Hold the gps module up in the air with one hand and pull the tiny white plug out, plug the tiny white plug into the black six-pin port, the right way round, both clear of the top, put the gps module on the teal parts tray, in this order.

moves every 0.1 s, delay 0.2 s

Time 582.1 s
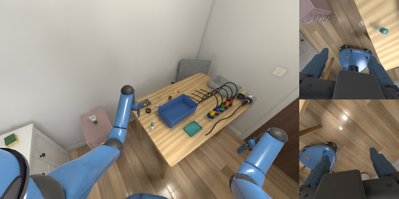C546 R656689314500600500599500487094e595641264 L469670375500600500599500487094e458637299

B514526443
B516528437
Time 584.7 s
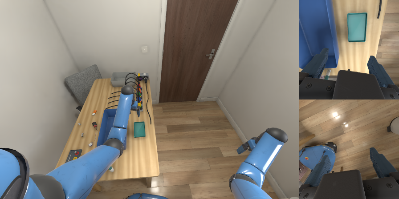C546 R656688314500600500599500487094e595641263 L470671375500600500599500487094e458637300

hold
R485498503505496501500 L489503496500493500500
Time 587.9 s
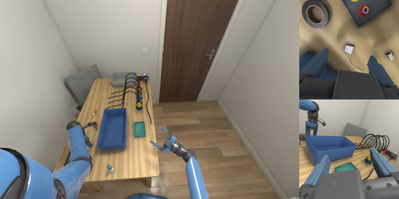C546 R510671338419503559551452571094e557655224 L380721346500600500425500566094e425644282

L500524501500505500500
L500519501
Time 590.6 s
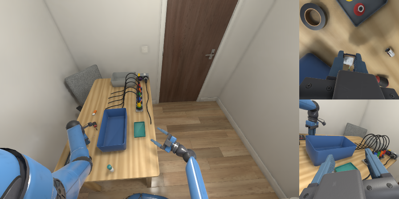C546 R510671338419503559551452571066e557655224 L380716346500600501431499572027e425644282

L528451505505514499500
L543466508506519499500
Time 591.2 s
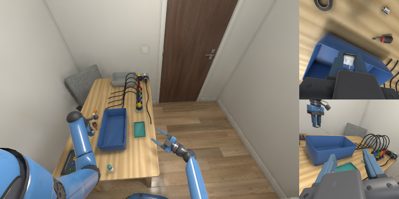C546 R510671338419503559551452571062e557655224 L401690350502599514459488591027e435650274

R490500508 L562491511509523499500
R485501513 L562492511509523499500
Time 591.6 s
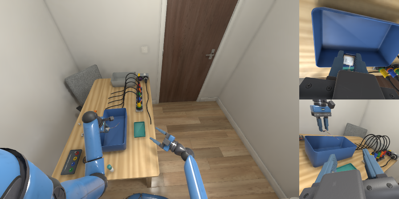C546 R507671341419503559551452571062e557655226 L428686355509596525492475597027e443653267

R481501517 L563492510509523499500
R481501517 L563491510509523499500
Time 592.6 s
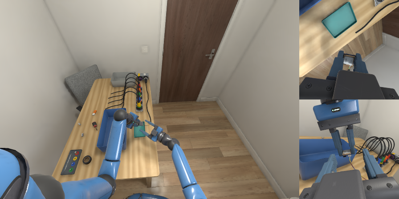C546 R490672355419503559551452571062e554655244 L481678363530588537550452572027e453653266

hold
R497502503500500499500 L500500500
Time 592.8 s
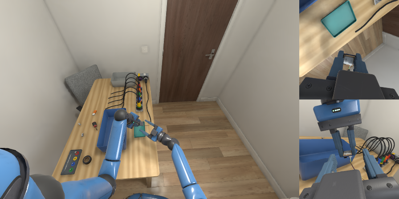C546 R490672355419503559551452571062e554655244 L481678363531588537550452572027e453653266

R495504507500500499478
R494506510
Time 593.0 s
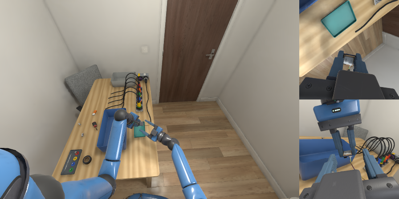C546 R490672355419503559551452571062e554655244 L481678363531588537550452572027e453653266

R494507510500500500460
R495506508500500499460
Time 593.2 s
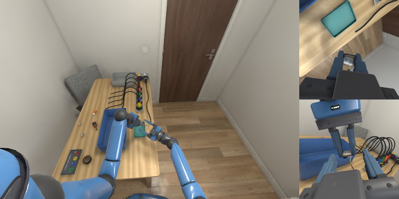C546 R489674357419503559550451571062e554654246 L481678363531588537550452572027e453653266

R496504505500500499469
R497503503500500500500
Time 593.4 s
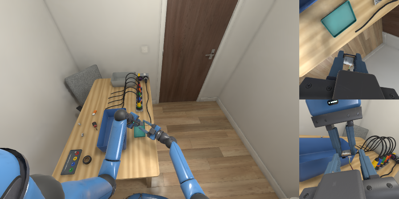C546 R487675360419504559550451571038e553654249 L481678363531588537550452572027e453653266

R497501502
R498500502
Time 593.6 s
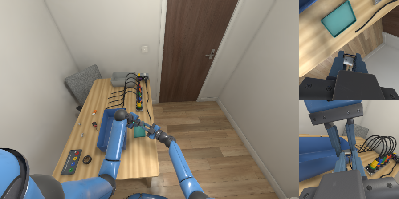C546 R487676360419504559550451571014e552654250 L481678363531588537550452572027e453653266

R498500501
hold
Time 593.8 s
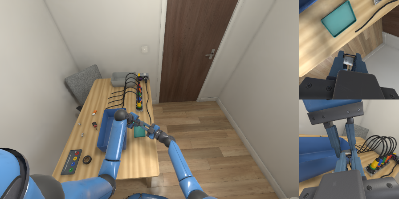C546 R486676361419504559550451571014e552653251 L481678363531588537550452572027e453653266

R499500501
R499499501500500500486
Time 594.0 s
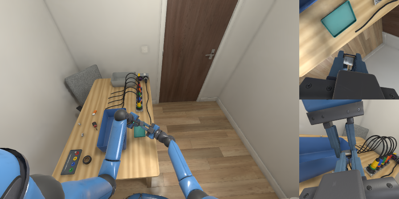C546 R486676361419504559550451571014e552653252 L481678363531588537550452572027e453653266

hold
hold
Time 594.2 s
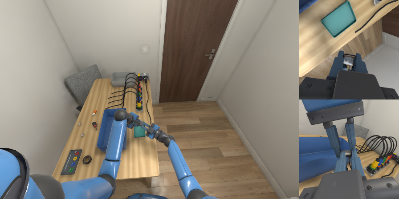C546 R486676361419504559550451571014e552653252 L481678363531588538550452572027e453653266

R500500500
hold
hold
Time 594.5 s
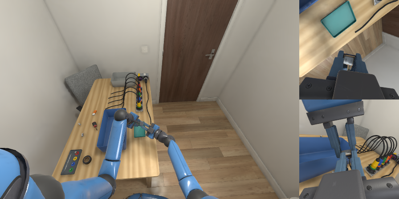C546 R486676361419504559550451571008e552653252 L481678363531588538550452572027e453653266

hold
hold
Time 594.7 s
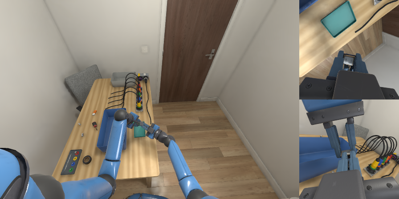C546 R486676361419504559550451571007e552653252 L481678363531588538550452572027e453653266

R501499499
R502500498
R503500498
R504500497
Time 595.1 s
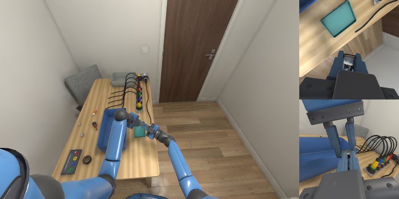C546 R486676361419504559550451571007e552653252 L481678363531588537550452572027e453653266

R504500497 L499500501500500500500
R503500498
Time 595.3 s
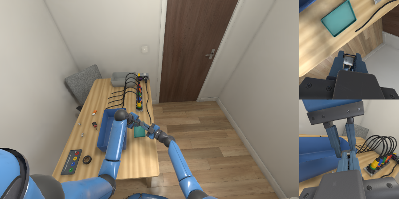C546 R486676361419504559550451571007e552653251 L482678363531587537550452572027e453653266

hold
hold
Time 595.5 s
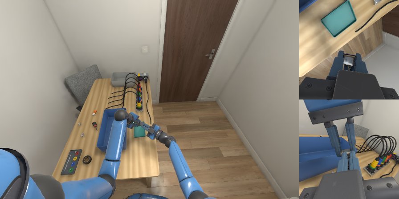C546 R487676360419504559550451571007e552654250 L482679363531588537550452572027e453653266

hold
R499501497
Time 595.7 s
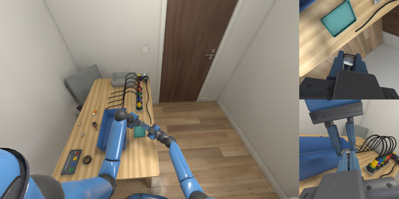C546 R487676360419504559550451571007e552654250 L481679363531587537550452572027e453653266

R497503495
R495503494
R495503495
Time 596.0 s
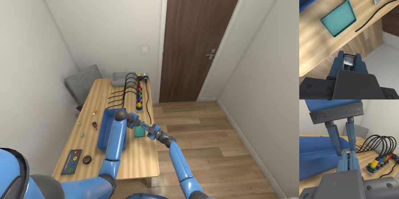C546 R487677360419504559550451571007e553654250 L482679363531587537550452572027e453653266

R496502497
R497502499
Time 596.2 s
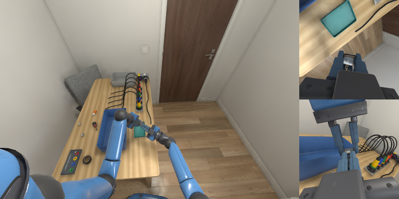C546 R486677359419504559550451571007e552654249 L481679363531587537550452572027e453653266

hold
hold
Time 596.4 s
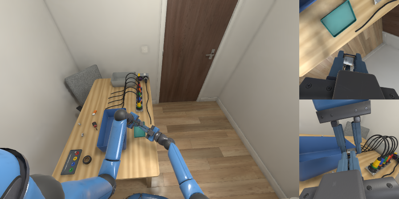C546 R485678358419504559550451571007e552654249 L482678363531587537550452572027e453653267

hold
R500499500
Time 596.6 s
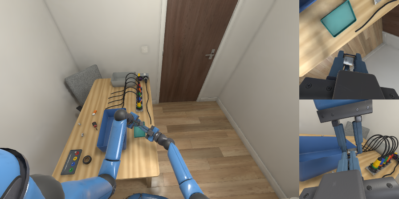C546 R485678358419504559550451571007e552654249 L482679363531587537550452572027e453653266

R499499501
hold
R500500501
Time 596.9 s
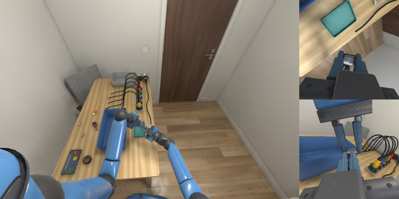C546 R485678358419504559550451571007e552654249 L481679363531587537550452572027e453653266

R500500500
R499500499
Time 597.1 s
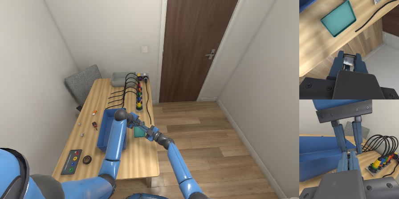C546 R485678358419504559550451571007e552654249 L482679363531587537550452572027e453653266

R499499500
hold
R500499500
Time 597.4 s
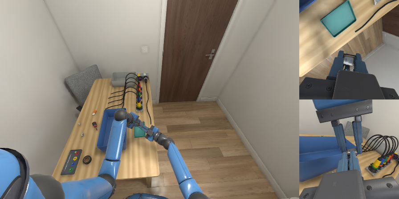C546 R484678358419504559550451571007e552654249 L481679363531588537550452572027e453653266

R500500499
hold
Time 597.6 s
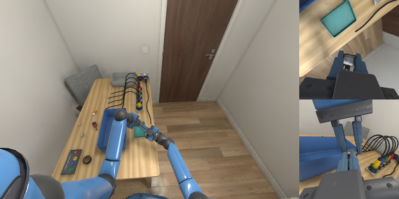C546 R484678358419504559550451571007e552654250 L482678363531587537550452572027e453653266

R500500500
R499499501
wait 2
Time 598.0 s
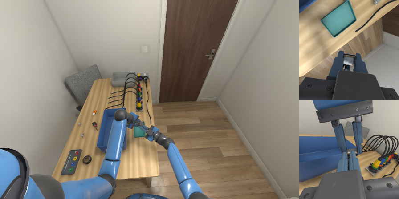C546 R484678358419504559550451571007e552654249 L481679363531588537550452572027e453653266

R500500500
hold
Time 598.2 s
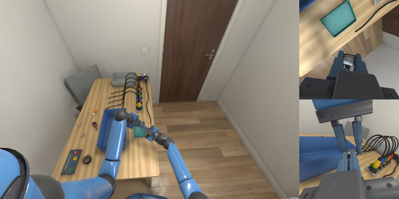C546 R484678359419504559550451571007e552654250 L481678363531587537550452572027e453653266

hold
R498500501
R497500502
R496500503 L500499499
R494500504
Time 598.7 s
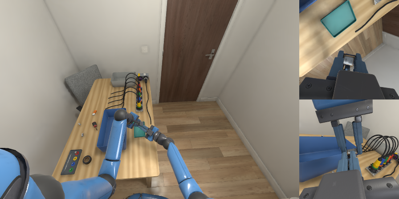C546 R484678359419504559550451571007e552654250 L481679363531587537550452572027e453653266

R494500504
R494500504
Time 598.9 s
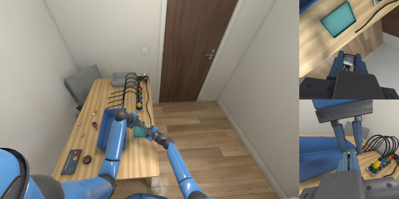C546 R484678359419504559550451571007e552653250 L481679364530588538550452572027e453653266

R494500504
R494500504
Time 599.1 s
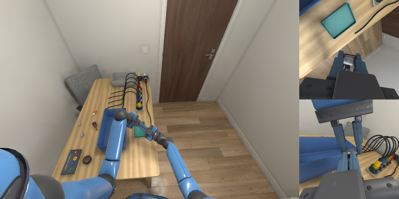C546 R483678359419504559550451571007e551653251 L480679364530588538550452572027e453653266

hold
hold
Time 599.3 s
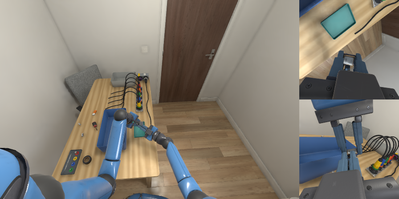C546 R483678359419504559550451571007e551653251 L480679364529588539551452571027e453653266

hold
R498499502
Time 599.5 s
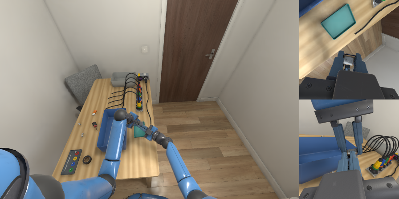C546 R482678360419504559550451571007e551653251 L480679364529588539550452572027e453653266

R500499500
R502499498
R503500498
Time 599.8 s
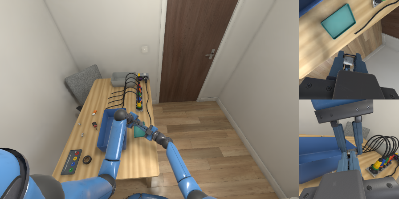C546 R483678359419504559550451571007e551653251 L480678364530587538550452571027e453653266

R503500498
R503500498
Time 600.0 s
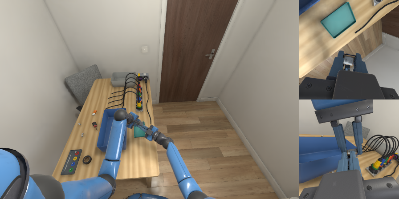C546 R483678359419504559550451571007e552653250 L481678363531587538550452572027e453653266

hold
hold
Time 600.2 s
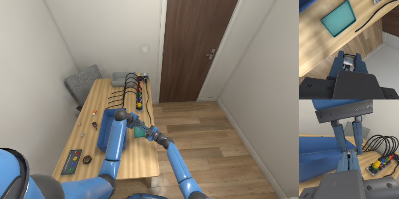C546 R484678359419504559550451571007e552654250 L481678363531587537550452572027e453653266

R501500500500500500540
R500500500500500500540
R500500500500500500540
R500500500500500500540
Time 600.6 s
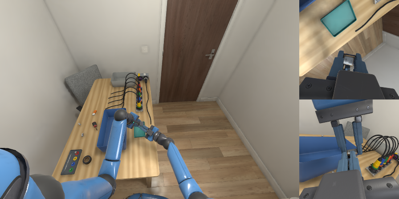C546 R484678358419504559550451571007e552654250 L482678363531587537550452572027e453653266

R500499500500500500540
R500499500500500500532
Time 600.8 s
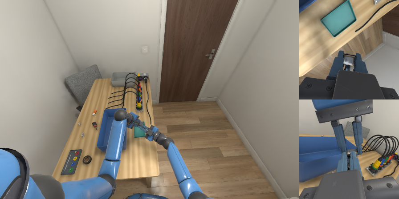C546 R484678359419504559550451571015e552654250 L481678363531587537550452572027e453653266

hold
hold
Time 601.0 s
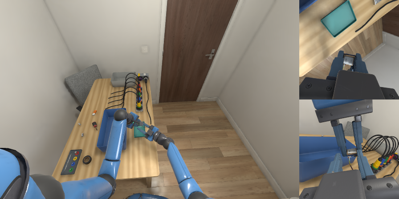C546 R484678359419504559550451571044e552654250 L481678363531587537550452572027e453653266

hold
hold
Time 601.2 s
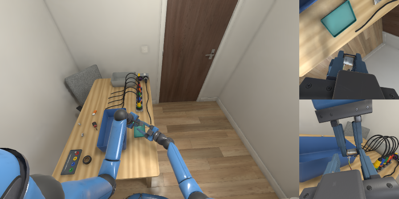C546 R484678359419504559550451571047e552654250 L481678363531587537550452572027e453653266

hold
R503499497
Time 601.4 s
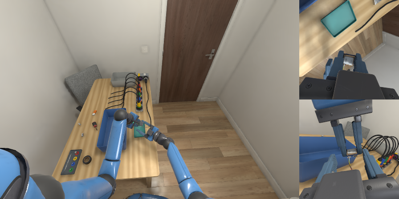C546 R484678359419504559550451571061e552654250 L481678363531587537550452572027e453653266

R505498494
R509497491
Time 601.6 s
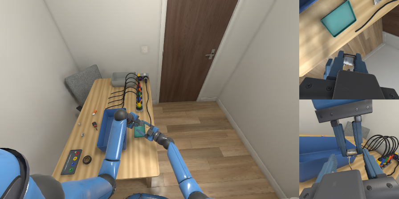C546 R484678359419504559550451571061e552654250 L481678363531587537550452572027e453653266

R512495489
R515493486 L500500502499503502500
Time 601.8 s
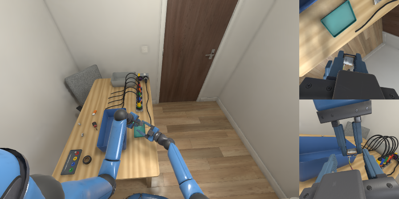C546 R485678357419504559550451572061e552654248 L481678363531587537550452572027e453653266

R517492484 L500500506499508504500
R518490485 L500500512498512506500
